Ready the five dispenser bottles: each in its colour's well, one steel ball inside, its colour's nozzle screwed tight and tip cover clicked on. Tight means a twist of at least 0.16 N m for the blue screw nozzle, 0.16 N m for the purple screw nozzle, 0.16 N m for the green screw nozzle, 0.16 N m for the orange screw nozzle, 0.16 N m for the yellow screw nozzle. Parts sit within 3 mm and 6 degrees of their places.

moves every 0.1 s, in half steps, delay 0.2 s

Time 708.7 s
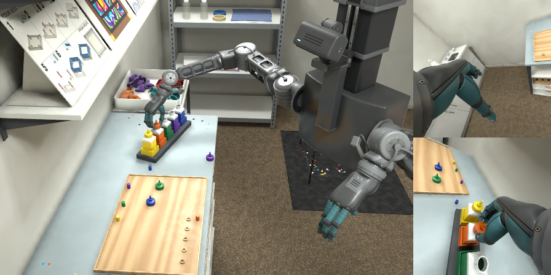C533 R442743653503600500420502441026t514526624i524566625m507567625r489543555e544674688 L581682435500600500581500558096t515512623i521394624m504394625r487393622e679679437

R503504499501566498500
R503504499501568498500e494498498
R503504499503568499500t504520494
R503504499503578499500
R503504499503590499500
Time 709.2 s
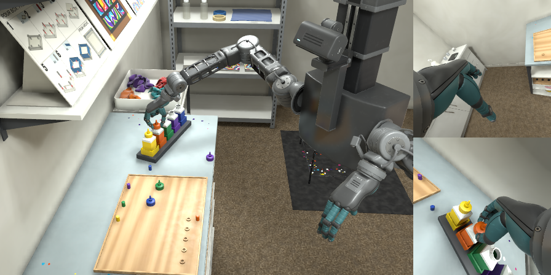C533 R442743653502600499400502496026t513526624i524566625m507567625r489543555e546668688 L581682435500600500581500558096t515512623i521394624m504394625r487393622e679679437

R503504499503602499500
R503504499503610499500
R501504498503612499500
R501504498503614497500
R503504497503594497500
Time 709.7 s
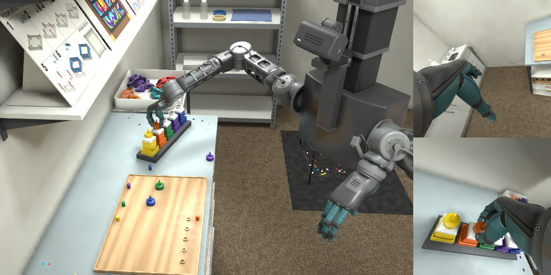C533 R442743653501600499429502570026t514526624i524566625m507567625r489543555e535674683 L581682435500600500581500558096t515512623i521394624m504394625r487393622e679679437

R503504497503552499500
hold
hold
hold
R500500500500500500500t504520494i498489497m499490497
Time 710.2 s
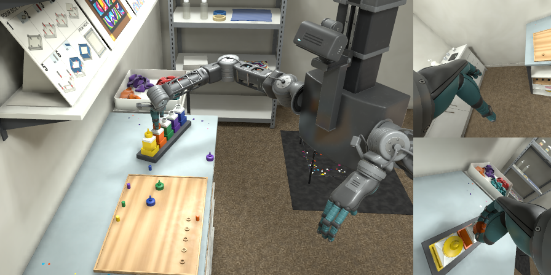C533 R442743653501600500484500599026t515526624i524566625m507567625r489543555e523683675 L581682435500600500581500558096t515512623i521394624m504394625r487393622e679679437

hold
hold
hold
R501502498t502513497i499493498m500494498
R503504497499498497500t500503500i500498500m500499500
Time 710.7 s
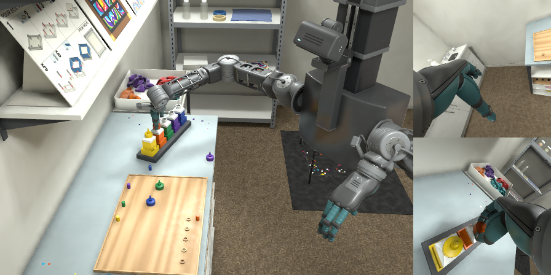C533 R442743653501600500484500599026t516526624i524566625m506567625r489543555e523684675 L581682435500600500581500558096t515512623i521394624m504394625r487393622e679679437

Rt500498500i500502500m500502500
R501504498498498499500t500497500i500504500m500504500
R501504498500494500500t500494500i500507500m500507500r500499501
R500500500500484500500t499490500i500512500m500512500r500499505
R499498502500450500500t499492500i500509500m500508500r501497506
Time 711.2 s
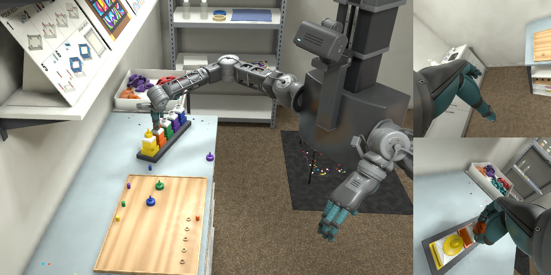C533 R442744653502600500482501598032t516523624i524570625m506570625r489543555e523683675 L581682435500600500581500558096t515512623i521394624m504394625r487393622e679679437

R499500502498414499500r501498507
R502500501498394499500t500499500r500499505
R503498499498390499500r500500504
R502498501497392501500i500499500
R502498501497394501500
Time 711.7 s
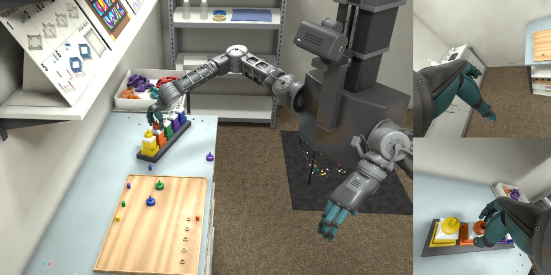C533 R442744653503600501428502569051t515514624i524580625m506579625r490540564e533675682 L581682435500600500581500558096t515512623i521394624m504394625r487393622e679679437

R500498500497408501500
R500498500499426502500e519466501
R499498502499436502500
R499498502497438501500
R497498501497438501500
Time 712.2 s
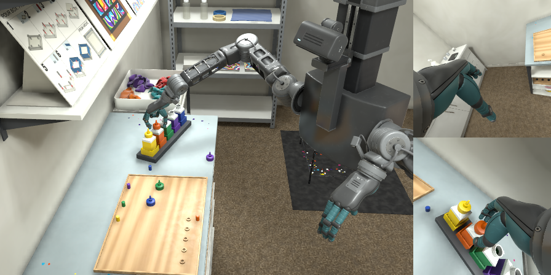C533 R443744653502600502400502495050t515514624i524579625m506579625r490540566e544665687 L581682435500600500581500558096t515512623i521394624m504394625r487393622e679679437

R497500501500438500500
R500500500500438500500
R500500500500432500500
R500502500500424500500
R498502499498416499500
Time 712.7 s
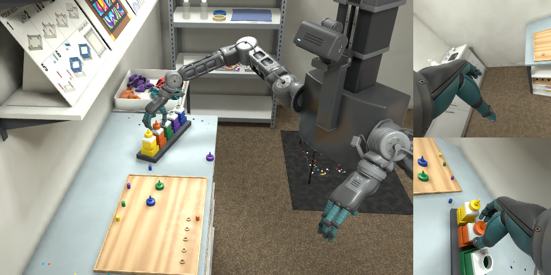C533 R442744653501600502418502443050t515514624i524579625m506579625r490540566e544668687 L581682435500600500581500558096t515512623i521394624m504394625r487393622e679679437

R501500498498404499500
R501500498500396500500
R498500499500392500500
R498500499500402500500
R500502500500438500500
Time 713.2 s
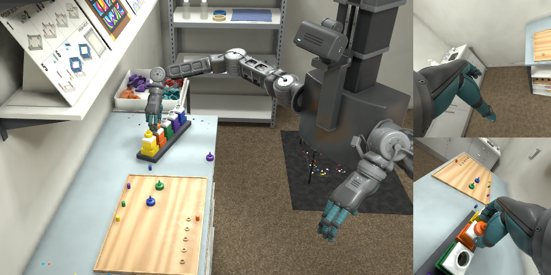C533 R442744653500600501486501401050t515514624i524579625m506579625r490540566e532679681 L581682435500600500581500558096t515512623i521394624m504394625r487393622e679679437

R502502501503476499500
R503502503503494499500
hold
hold
hold
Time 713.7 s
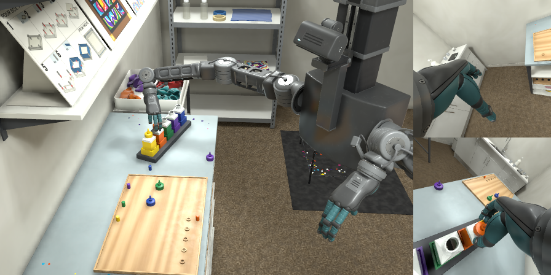C533 R442744653500600500524500403050t515514624i524579625m506579625r490540566e520685671 L581682435500600500581500558096t515512623i521394624m504394625r487393622e679679437

R499500502501502498500t500507500i500493500m500493500
Rt500512500i500488500m500488500
R499498502500504500500t500512500i500488500m500488500
R499498502500504500500t500510500i500488500m500488500
R499500502500504500500t500501500i500495500m500500499
R500500500500512500500t500504499i499499499m500498499
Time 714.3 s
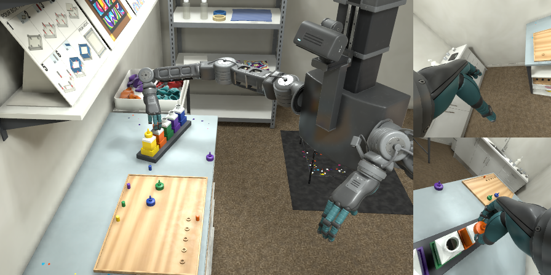C533 R442743653500600500522500403030t515524624i524568625m506569626r490540566e520685671 L581682435500600500581500558096t515512623i521394624m504394625r487393622e679679437

R499502502500548500500t501514496i498496498m500495497r500500498
R499502502500586500500t502519494i498493497m500491497r500500497
R501500503500608500500t503518495i498491498
R502500501497610501500t503519494i498490497m500490496r500500497
R502500501497600501500r500500497e572460539
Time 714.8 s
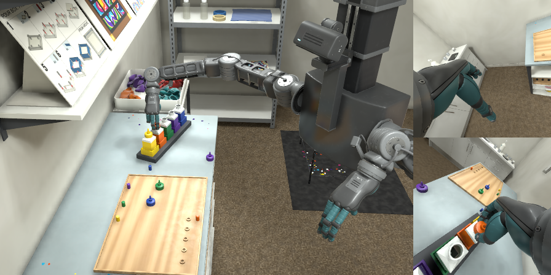C533 R442744653501600501490501401027t515526624i524567625m506568625r490540564e528681678 L581682435500600500581500558096t515512623i521394624m504394625r487393622e679679437

R501500503499588502500
R500500500499578502500i499490497r500501497
R502500501499568502500
R500500500499560502500
R500500500500558500500m499490497r500501498
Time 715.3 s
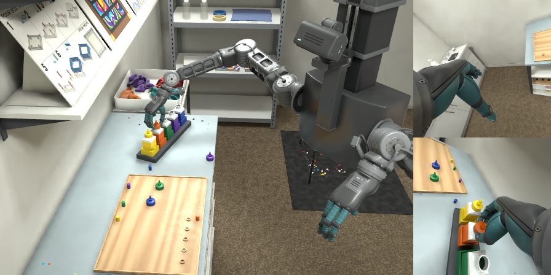C533 R442744653501600500418501442026t515526624i524566625m506567625r490541560e544670687 L581682435500600500581500558096t515512623i521394624m504394625r487393622e679679437

R501500498498558499500
R501500498498560499500
R501500498500560500500r500501499e493494495
R500500500500562500500
R500500500500572500500
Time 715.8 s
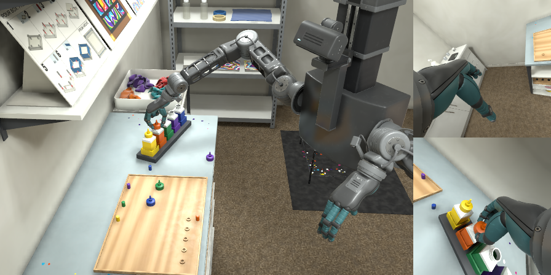C533 R442744653501600499400501491026t515526624i524566625m506567625r490542557e544660685 L581682435500600500581500558096t515512623i521394624m504394625r487393622e679679437

R500500500500588500500
R498500499499602502500
R498502499499610502500
R500502500498614499500
R501502498499614497500
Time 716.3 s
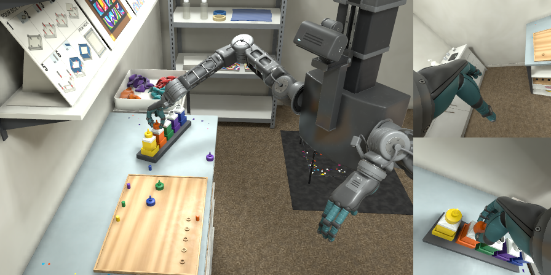C533 R442744653499600499419500558026t515526624i524566625m506567625r490543556e538666684 L581682435500600500581500558096t515512623i521394624m504394625r487393622e679679437

R501502498499592497500
R502502496501550498500
hold
R502500501501502498500
hold
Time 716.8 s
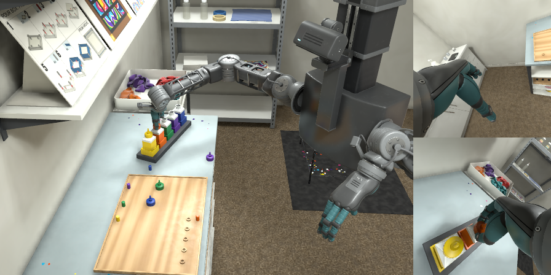C533 R442744653498600499487501599026t515526624i524566625m506567625r490543556e524684675 L581682435500600500581500558096t515512623i521394624m504394625r487393622e679679437

Rt503518495m500491497
Rt501509498i499496499m500496499
Rt500499500i500501500m500501500
R500500500500498500500t500498500i500502500m500502500
Rt500496500i500504500m500504500
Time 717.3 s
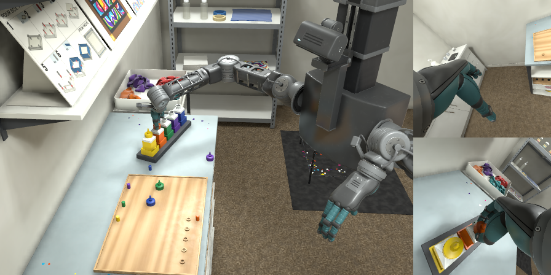C533 R442744653499600500488500599026t515525624i524566625m506567625r490543556e524684675 L581682435500600500581500558096t515512623i521394624m504394625r487393622e679679437

R500500500500496500500t500490500i500512500m500511500r500499503
R500500500500492500500t500490500r500499505
R500500500500466500500t500494500r500499505
R500500500500426500500i499502500r500499505
R499500502502398501500m501500500r500499505
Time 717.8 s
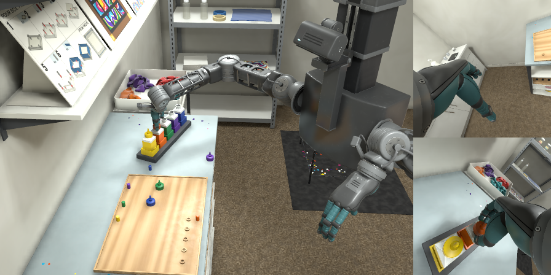C533 R442744653499600500484500599047t515516624i524577625m506578625r490542559e524683675 L581682435500600500581500558096t515512623i521394624m504394625r487393622e679679437

R502498501502388501500r500499504e570416536
R503498499502388501500
R502498501500392500500
R502500501500404500500
R499498502499422502500
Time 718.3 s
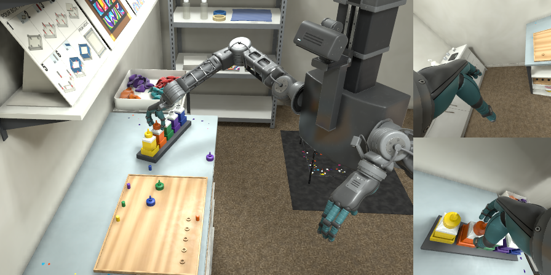C533 R442744653500600501416499555051t515514624i523580625m507579625r490541566e538666684 L581682435500600500581500558096t515512623i521394624m504394625r487393622e679679437

R497498501499438502500
R497498501499444502500e505488498
R499498502500446500500
R499498502502446501500
R498500499500446500500
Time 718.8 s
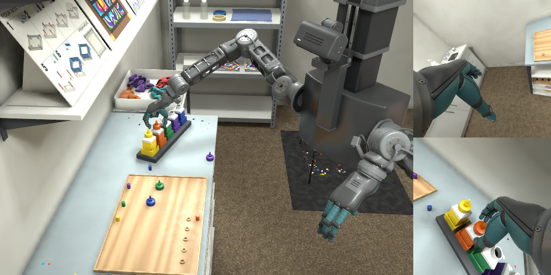C533 R442744653499600500401499489051t515514624i523580625m507579625r490541566e544659685 L581682435500600500581500558096t515512623i521394624m504394625r487393622e679679437

R500502500500446500500
R500500500500442500500
R500500500502434501500
R499500497502424501500
R500500500502412501500
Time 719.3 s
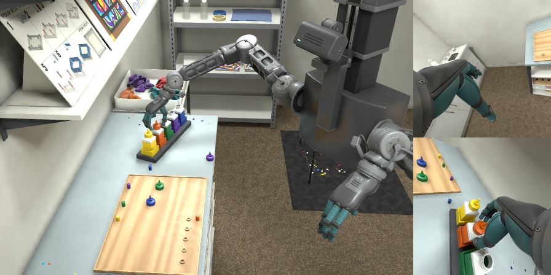C533 R442744654499600500417500444051t515514624i523579625m507579625r490541566e544667687 L581682435500600500581500558096t515512623i521394624m504394625r487393622e679679437

R500500500502400501500
R500502500502392501500
R499502497503392499500
R500502500503416499500
R500500500503454499500
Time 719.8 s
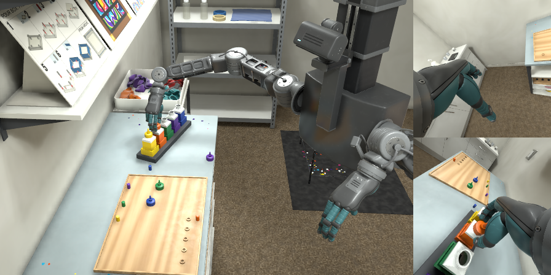C533 R442744653498600500484499401051t515514624i523579625m507579625r490541566e531680680 L581682435500600500581500558096t515512623i521394624m504394625r487393622e679679437

R501502503503484499500
hold
hold
hold
R502500501501502498500t500506501i500494500m500494500
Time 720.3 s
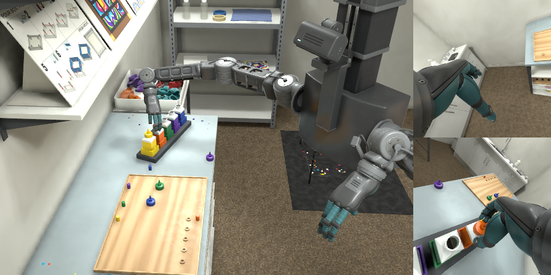C533 R442744653498600499524500403051t515514624i523579625m507579625r490541566e520685672 L581682435500600500581500558096t515512623i521394624m504394625r487393622e679679437

R502500501502502496500t500512501i500488500m500488500
R501500503502502496500t500512500i500488500m500488500
R500500500501504498500t500511500i500488500m500488500
R500500500500504500500t501502499i500499500m500499499
R499500502500512500500t501510497i500498498m499496497r500500498
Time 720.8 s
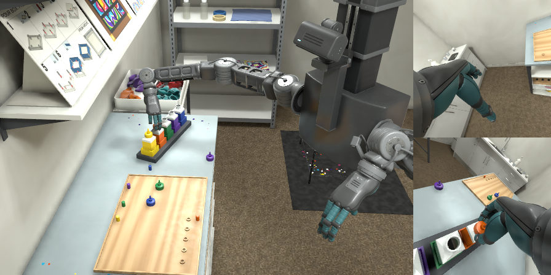C533 R442744653500600500523500403031t515524625i523569625m507569626r490541566e520685671 L581682435500600500581500558096t515512623i521394624m504394625r487393622e679679437

R499500502500548500500t502519494i499495497m499493496r500500497
R499500502500586500500t502520494i499492497m499490496
R501500503498608499500t502519494i499491498m500488496r500500497
R502500501497610501500t502519495r500500497
R502498501497600503500
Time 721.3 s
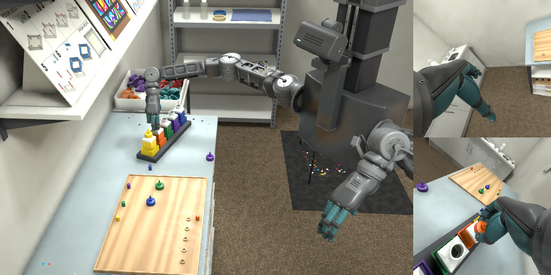C533 R442744654501600501490501400027t515526624i524567624m506569625r490541563e528681678 L581682435500600500581500558096t515512623i521394624m504394625r487393622e679679437

R502498501497590501500i498491498r500500497
R500500500497580501500e537456511
R500500500499568502500
R500500500499558502500r500501498
R500500500498554499500
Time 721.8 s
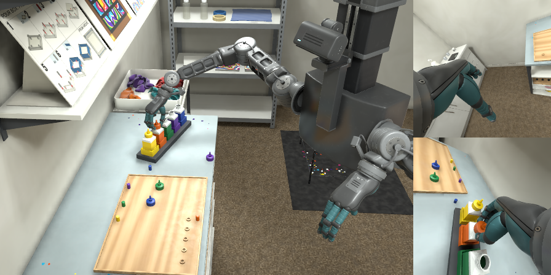C533 R442744654501600499418500443027t514526624i524567625m507568625r490541559e544668687 L581682435500600500581500558096t515512623i521394624m504394625r487393622e679679437

R501500498498552499500
R501500498498554499500t503519494r500501499
R501500498498554499500e493484491
R500500500498556499500
R500500500500558500500
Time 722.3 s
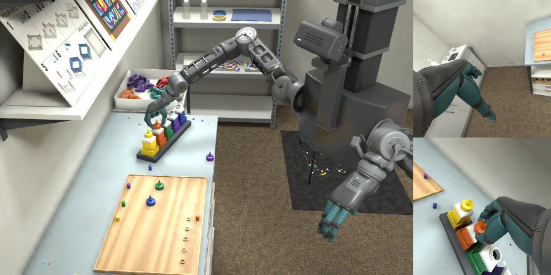C533 R442744653500600499401500488027t514526624i524567625m507568625r490542557e543656684 L581682435500600500581500558096t515512623i521394624m504394625r487393622e679679437

R500500500500576500500
R498500499498598499500
R498500499498610499500
R498500499498612499500
R500502500498614499500
